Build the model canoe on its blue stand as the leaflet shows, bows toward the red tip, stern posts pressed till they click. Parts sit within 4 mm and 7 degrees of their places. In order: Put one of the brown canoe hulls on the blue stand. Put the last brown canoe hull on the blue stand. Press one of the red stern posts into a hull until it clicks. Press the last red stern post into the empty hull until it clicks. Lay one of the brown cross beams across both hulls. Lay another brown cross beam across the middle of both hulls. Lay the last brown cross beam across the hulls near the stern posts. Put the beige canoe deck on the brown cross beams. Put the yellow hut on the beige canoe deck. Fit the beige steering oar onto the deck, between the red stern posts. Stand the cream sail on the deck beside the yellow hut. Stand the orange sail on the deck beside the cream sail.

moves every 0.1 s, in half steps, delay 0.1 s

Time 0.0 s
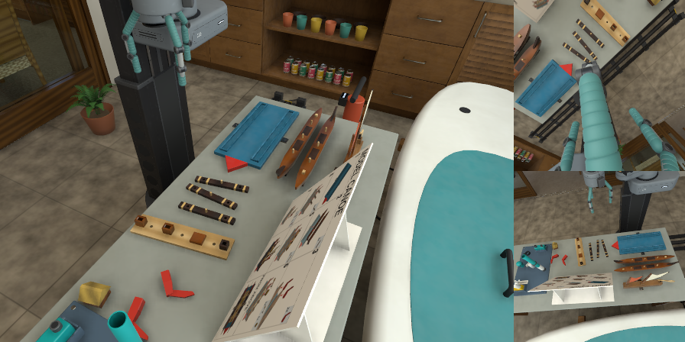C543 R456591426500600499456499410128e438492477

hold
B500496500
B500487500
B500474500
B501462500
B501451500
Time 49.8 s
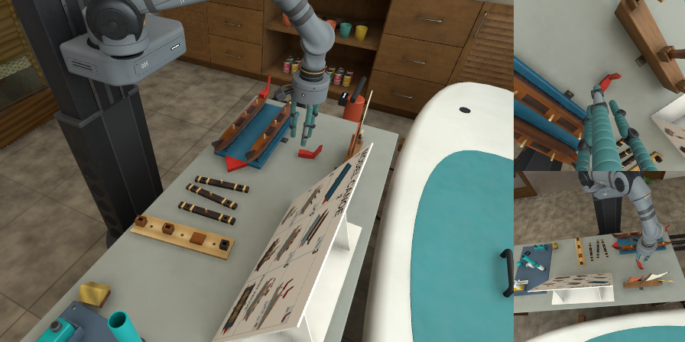C543 R542653451500600500590500456041e499540443

hold
R500506500500492500500
R501512496500482500500
R501522496502476499500
R501532496502478499500
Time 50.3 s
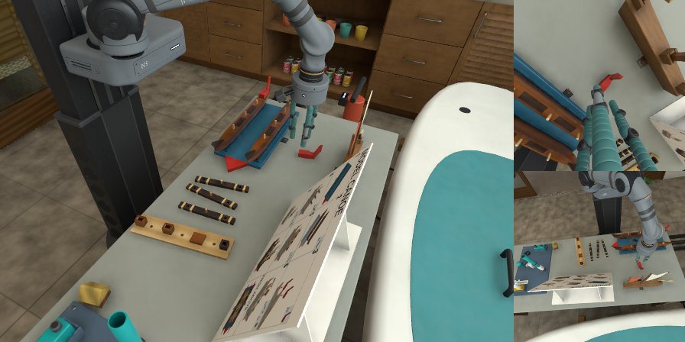C543 R542654451500600500593500462041e500541443

R501542496500486500500
R500546500500494500494
R501542502
R500532500499502498460
R500516500
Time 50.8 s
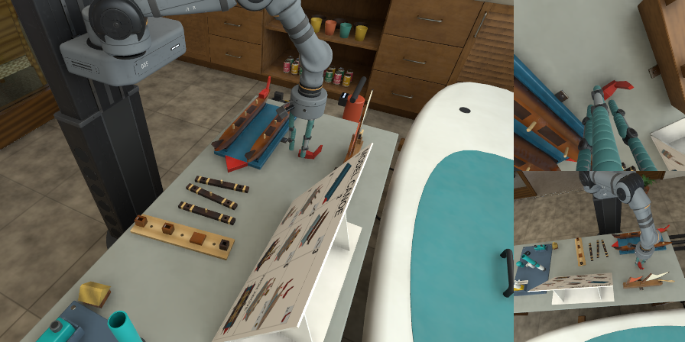C543 R543666451500600500596501473034e503550443

R500506500500500500500
hold
hold
hold
R499498502500498500500
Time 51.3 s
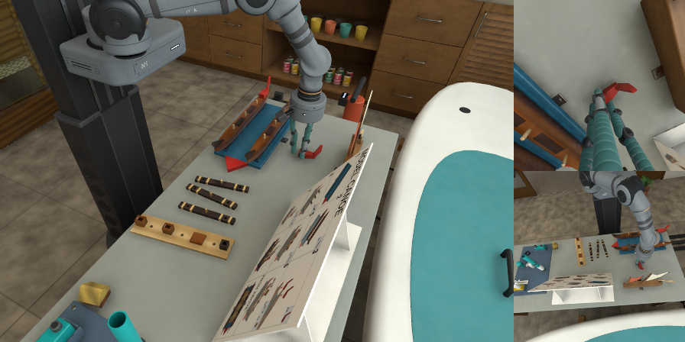C543 R542668451500600500596500473025e503551443

R498478513500488500500
R498458530500476500500
R495450549500462500500
R493454564500450500500
R493456571500446500500e485472542
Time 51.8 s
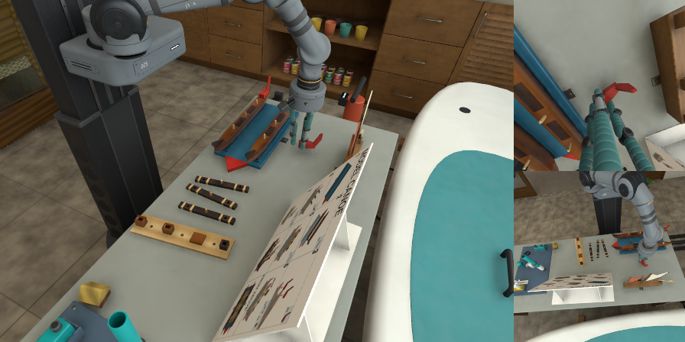C543 R542660457500600500600500490025e501545447

R493458571501446502500
R492462569501446502500
R493470571500446500500
R491478571500446500500
R491480571500444500500
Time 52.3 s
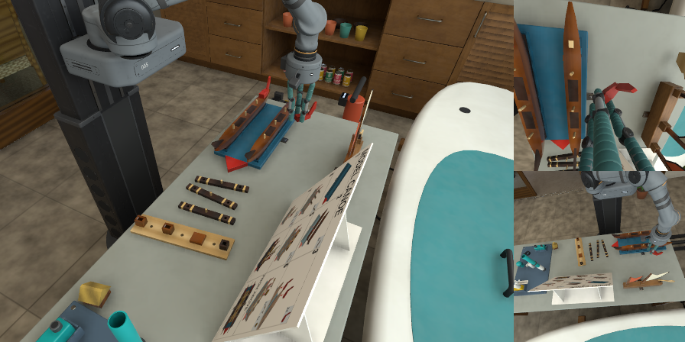C543 R540649476500600500591500541025e498537459

R492486569501444502500
R492492569501446502500
R494494566500450500500
R493498562500454500500
R496510543502466499500
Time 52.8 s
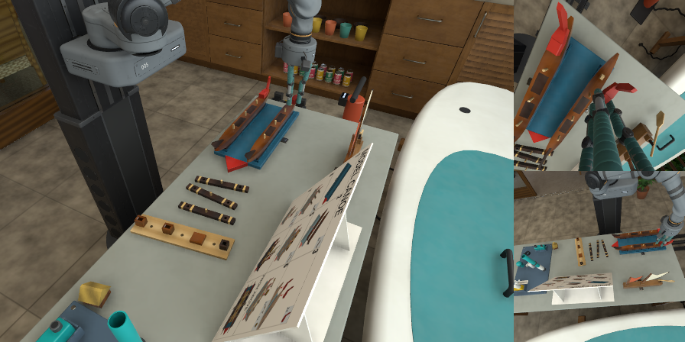C543 R537646495500600499559501581025e498536471

R498524523502480499500
R498518509502490499500
R501506502
R500500500
hold
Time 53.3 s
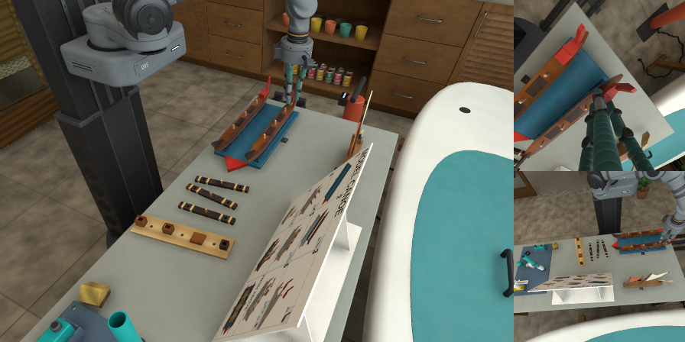C543 R537649502500600500542500591025e499538476

hold
hold
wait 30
R500508500500502500500
R500516500
R500520500500502500500
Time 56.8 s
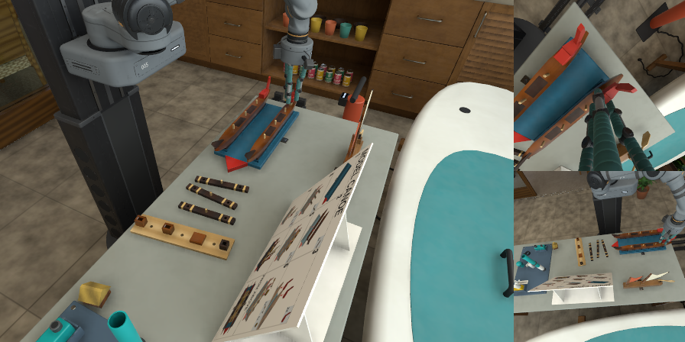C543 R537650502500600500543500590025e499539476

R500520500
R502518499
R500516500
R500516500
hold
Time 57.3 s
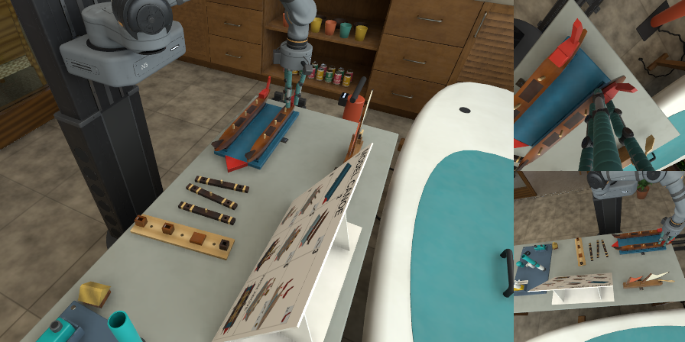C543 R537653502500600500544500590025e500541477

hold
R500514500
R500508500
R500502500
R500496500
R500490500
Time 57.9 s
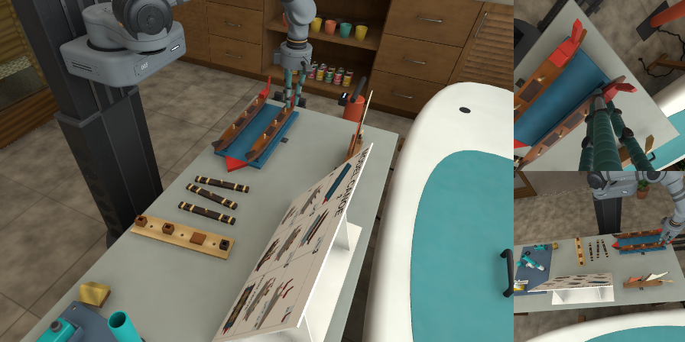C543 R537653502500600500544500590025e500541477

R500490500
R500494500
hold
hold
hold
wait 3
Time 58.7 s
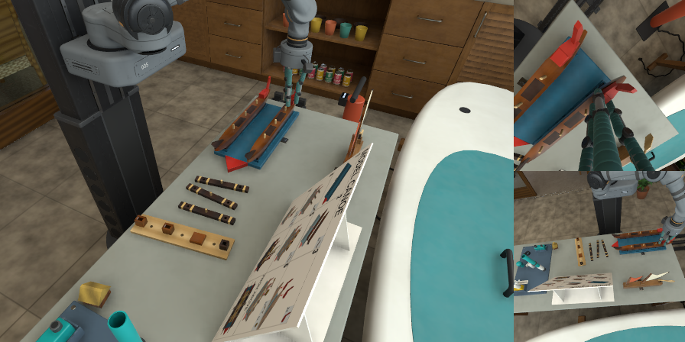C543 R537652502500600500544500590025e500540477

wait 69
R500502500
R500504500
R500504500
R500504500500500500513
R499504498
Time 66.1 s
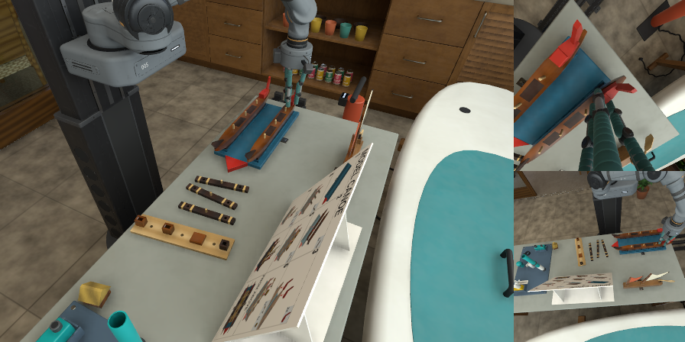C543 R537653502500600500544500590025e500541477

hold
hold
hold
hold
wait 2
R500494500
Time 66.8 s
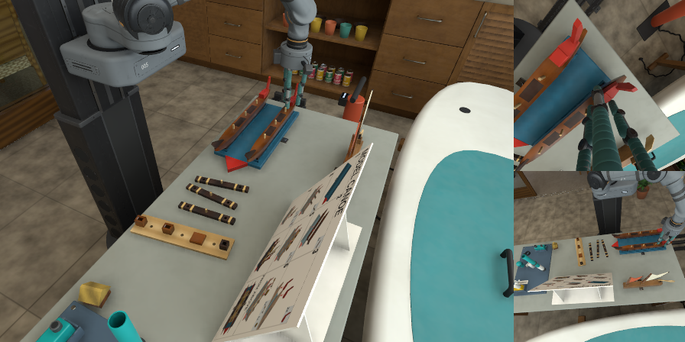C543 R537653502500600500544500590038e500541477

R496470493500508500500e485484485
R488446480500518500509e476460476
R474440462500534500500e466448462
R464452446500550500500
R464458438500558500500
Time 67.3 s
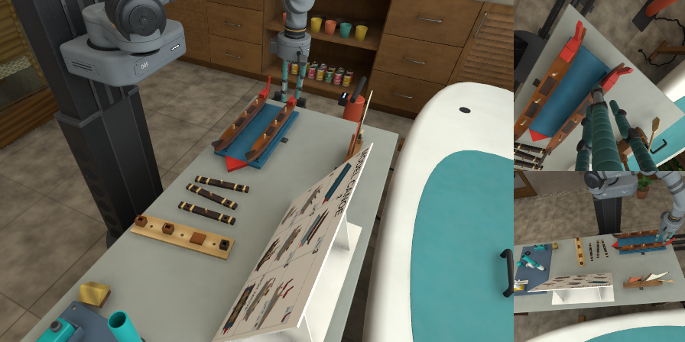C543 R532641494501600500565499576047e493531469

R462460438499558502500
R463458442499558502500
R463460442499558502500
R465464441501558502500
R465468441501558502500
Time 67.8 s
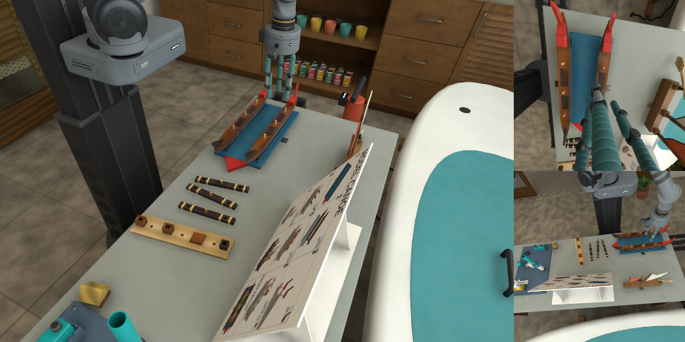C543 R523631479501600500594499535047e484521459

R462472440499558502500
R462476440499558502500
R462484440498558501500
R462492438498558501500
R462500438501558502500e466492462
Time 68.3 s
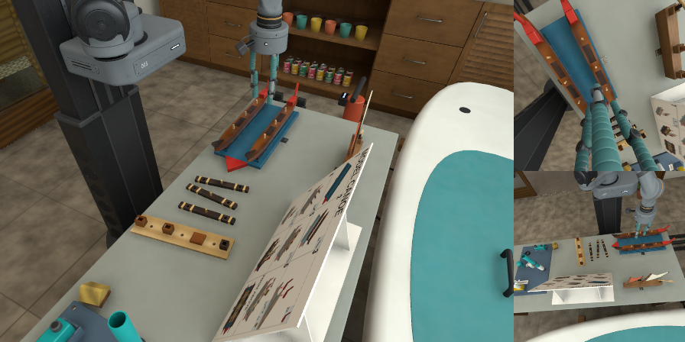C543 R512625463501600500598499480047e472512447

R464504438501558502500e466496462
R462512438499558502500e470498467
R462518438498558501500
R462526440500558500500
R464532440500558500500
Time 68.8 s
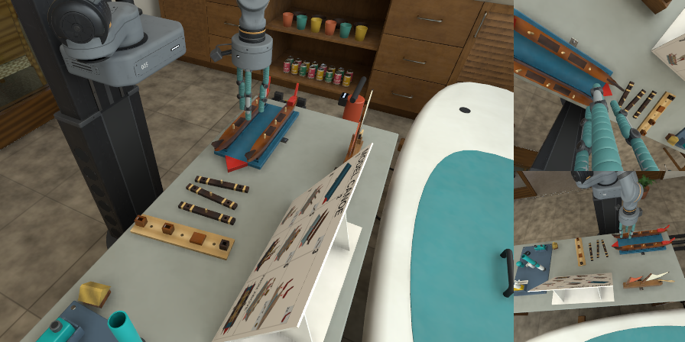C543 R502628445500600500572500431047e463511438

R464538440498558501500
R465542441498558501500
R463544444500558500500
R463546442500558500500
R464546440500558500500
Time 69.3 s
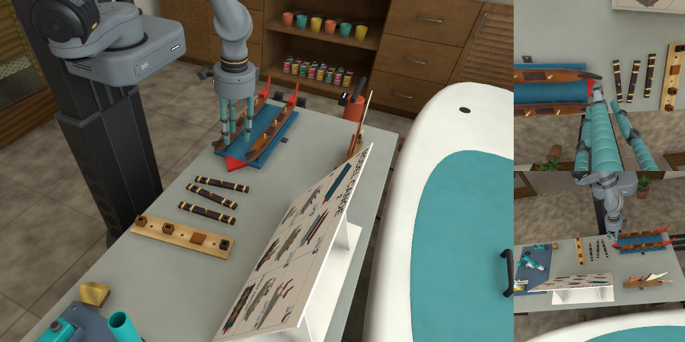C543 R492640429500600501524500403047e460515429

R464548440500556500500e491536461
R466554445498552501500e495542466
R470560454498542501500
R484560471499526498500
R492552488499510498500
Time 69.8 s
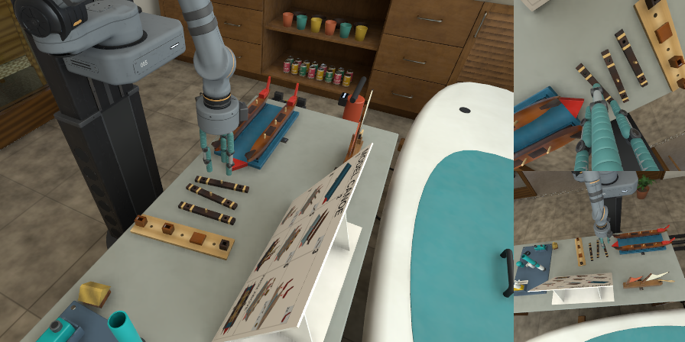C543 R483655415499600501477500403047e460526419

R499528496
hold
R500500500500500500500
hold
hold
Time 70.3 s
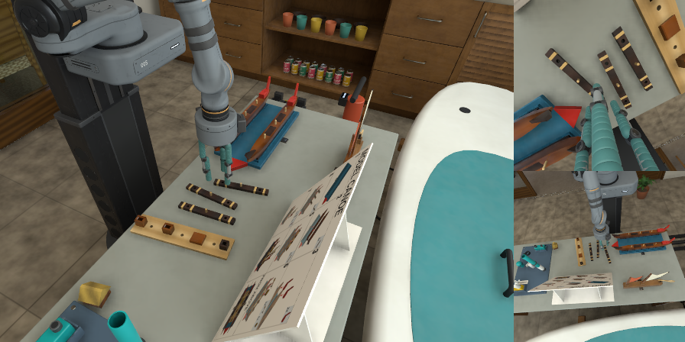C543 R483660414500600501475501403047e462531417

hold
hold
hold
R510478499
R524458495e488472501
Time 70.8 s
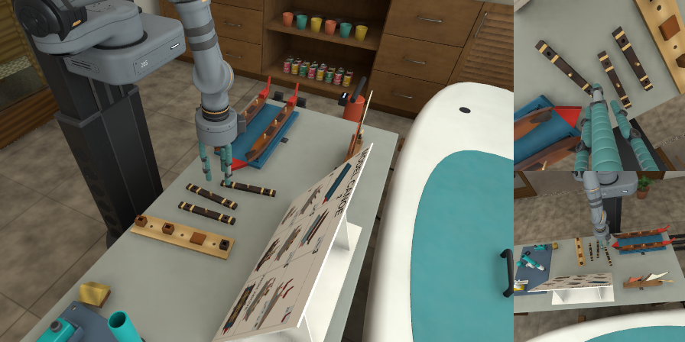C543 R483658414500600501475501403047e461530417

R545458489
R561474487
R565504486500502500500
R552532487
R531540493
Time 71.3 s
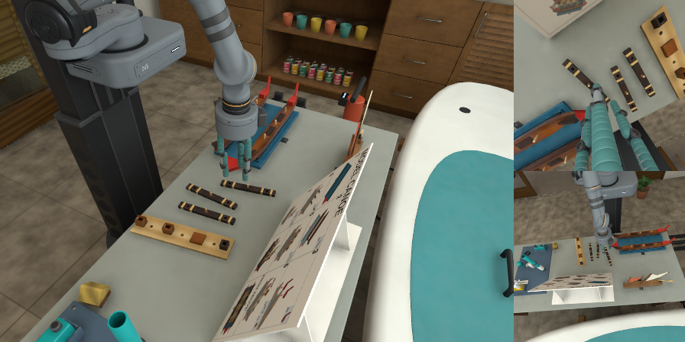C543 R497656410500600501474501403047e467531415

R513534496
R504518499
R500506500
hold
hold
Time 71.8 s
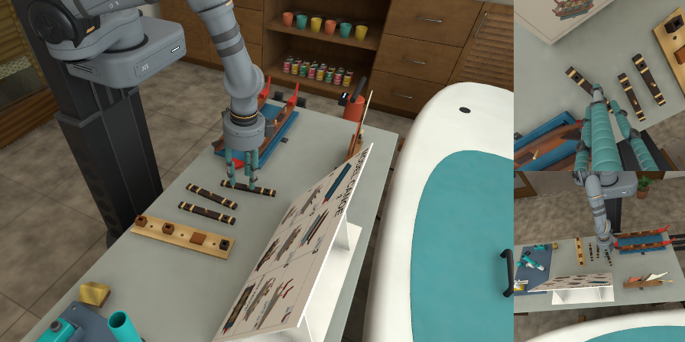C543 R499660410500600501474501403047e470536415

R510518499500498500500
R518536497500498500491
R514540498
R506532498498500501460
R500518500498500501460
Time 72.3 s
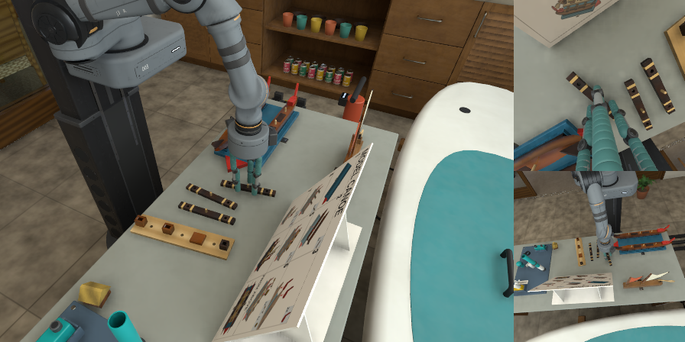C543 R502667410500600501475500403036e473541414

hold
R500504500
hold
hold
R500498500
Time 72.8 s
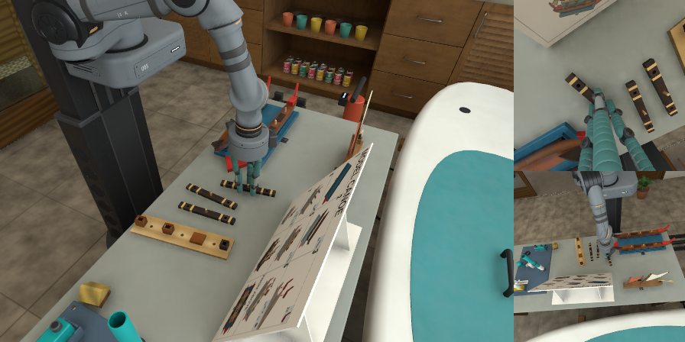C543 R502668410500600500475500403028e475543414

R500468500500500500500
R501432502e471444506
R497404505e462428507
R498398513e464422512
R499414540501504502500e469432530
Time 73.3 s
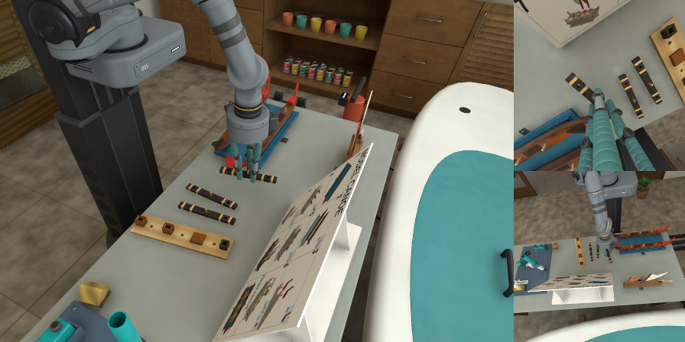C543 R502652410501600500475500403028e469533415

R501436570501508502500
R500468594501510502500
R499496606501512502500
R500510610500512500500
R498512609500512500500
